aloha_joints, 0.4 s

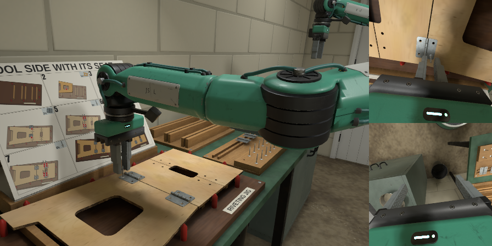R joints 142 64 -119 115 -63 99 -132, 458 -343 320, 0 0 -100, 0 100 0, 110. L joints 74 55 -68 58 78 -92 1, 680 578 55, 0 0 -100, 0 100 0, 16. Torso joints 578. Base. Camera 218 972 338, 56 -78 -27, -81 -59 4
[1.284, 0.960, -1.193, 1.018, 1.361, -1.601, 0.019, 0.15, 2.479, 1.115, -2.069, 2.010, -1.096, 1.719, -2.309, 1.00, 0.578, 0.000, 0.000, 0.000]

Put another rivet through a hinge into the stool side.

[1.302, 1.022, -1.195, 1.212, 1.392, -1.654, 0.152, 0.18, 2.480, 1.116, -2.069, 2.010, -1.095, 1.720, -2.309, 1.00, 0.578, 0.000, 0.000, 0.000]
